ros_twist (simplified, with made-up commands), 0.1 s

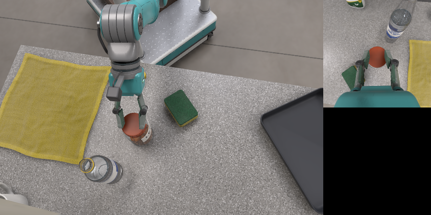R 919 -533 1055, 51 -44 -73, -65 -76 1, 41. Camera 1139 -523 1664, -31 11 -94, 59 80 -11

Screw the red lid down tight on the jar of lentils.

twist: {linear: {x: 0.000, y: 0.000, z: 0.000}, angular: {x: -0.02, y: 0.01, z: -0.69}}
gripper: {position: 0.040}
